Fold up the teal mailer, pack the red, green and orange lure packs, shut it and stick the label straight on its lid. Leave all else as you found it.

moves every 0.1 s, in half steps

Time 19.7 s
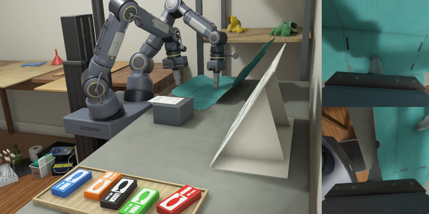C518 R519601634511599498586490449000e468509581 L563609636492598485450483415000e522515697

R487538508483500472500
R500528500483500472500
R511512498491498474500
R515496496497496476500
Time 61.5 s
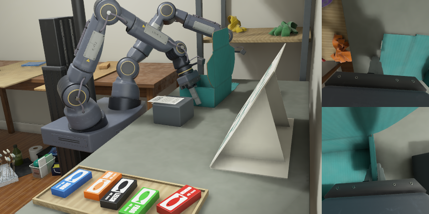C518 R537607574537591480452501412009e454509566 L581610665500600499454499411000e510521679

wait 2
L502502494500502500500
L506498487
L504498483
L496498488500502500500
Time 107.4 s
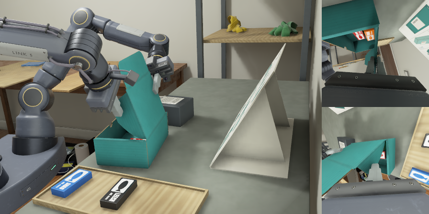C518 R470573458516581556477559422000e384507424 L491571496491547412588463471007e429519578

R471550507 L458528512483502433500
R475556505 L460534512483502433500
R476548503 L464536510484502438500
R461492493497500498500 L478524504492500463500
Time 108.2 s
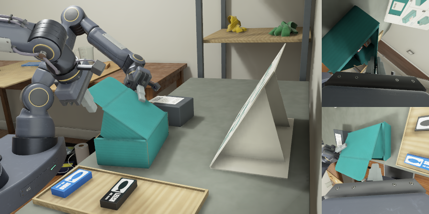C518 R455568457520584550479554419000e364503424 L483579499513532406554419480007e419518588

R481414560480502491500
R505450588480502491500
R526484610481502489500
R540504619481502489500
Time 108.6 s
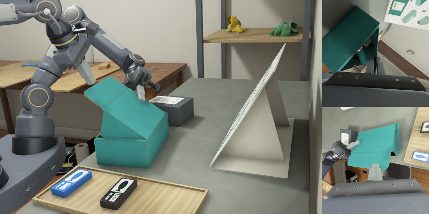C518 R454554475528589535481541411000e365502427 L483579499513532406554419479007e419518588

R538508618482502490500
R536516614488502492500
R531528606495500497500e560502565
R510534570
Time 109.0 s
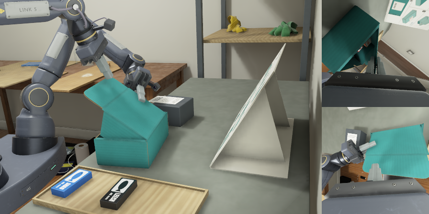C518 R462557500533591526482533407000e379502439 L483579499513532406554419479007e418518588

R487536530501500498500
R481540504501500496500
R486548500498500492500
R487556501497500491500
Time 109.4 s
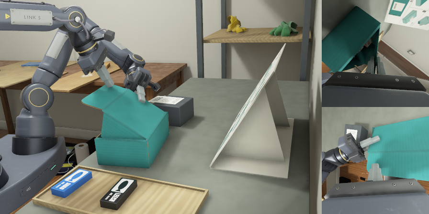C518 R460566505536590526483533407000e379501441 L483579499513533407554418479007e419518588

R488560499496500488500
R498556496496500488500
R510548492496500488500
R525540488495500489500
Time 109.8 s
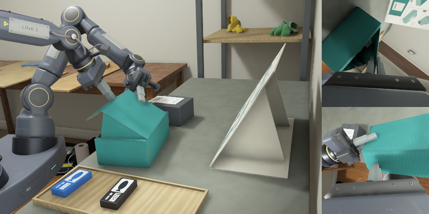C518 R461576504545586523487532406000e378501442 L483579499513534407553418478007e418518588

R532530485495500489500 L498494499498500503500
R534520482495500489500
R531514480496500492500 L496496499497502501500
R515514486500500500500 L490506500493502488500
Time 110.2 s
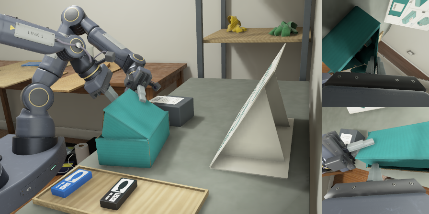C518 R467581502551583521489530405000e381502445 L483579499513533407554419479007e419518588

R497520493503502507500 L484516501493502475500
R488520497503502509500 L483522503491502470500
R484518499504500512500 L485520504491502470500
R489510498503500509500 L491514503495500482500
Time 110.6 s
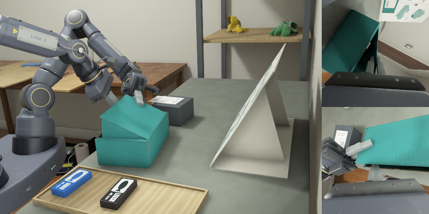C518 R466585502546586522487531406000e383502444 L481582499518525405539409484007e420522593

hold
L493502500501502498500
hold
R497492493500500500500
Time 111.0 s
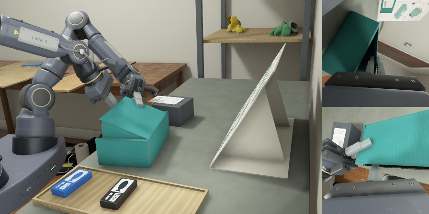C518 R465586502543587523486532406000e383502444 L481583500520522405534407485007e420522594

R476458479498500503500
R458424462497502505500
R473420430498502506500 L496502499
R504440409497500508500
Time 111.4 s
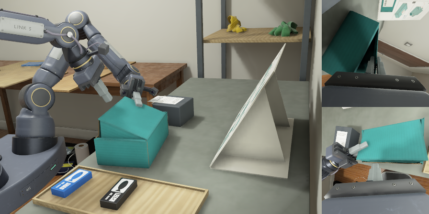C518 R460573494541589522485530406000e375501437 L480583500519522404534407485007e420522594

R544474404497500508500
R573498412495500507500
R586520421495500507500
R591534427495500507500
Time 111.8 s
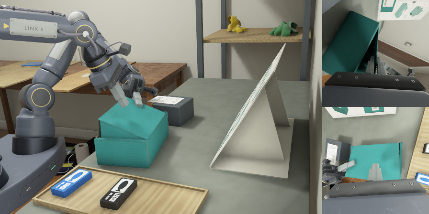C518 R474572475536591519484526405000e382503434 L481583499519522404534407485007e420523594

R587550441495500507500
R579562452497500505500
R549554475
R516538491500502500500
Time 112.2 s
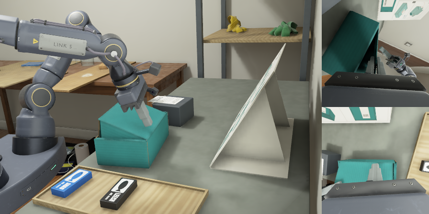C518 R490585466532593517483524404000e398510435 L481583499519522404534407485007e420522594

R497524501
R497518501 L497502501500500500511
hold
hold
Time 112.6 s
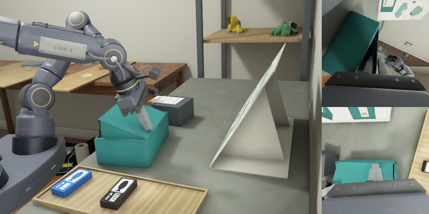C518 R490587466532593517482524405000e399510435 L481583500519522404534407485018e420523594

hold
L499498502
L496496509
R497508501 L494492523
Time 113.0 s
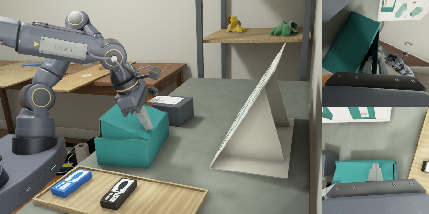C518 R490587466532593517482524405000e399510435 L480583501519522404534407485018e420522594

L489488544
L487482561
L484480574
R497510501 L485480572
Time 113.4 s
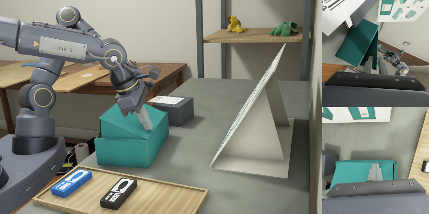C518 R490587466532593517482524405000e399510435 L478580515519522404534407485018e411518594

R494512501 L491472552
R494516501 L498464528
R494520501 L503468524
R494522501 L506474533
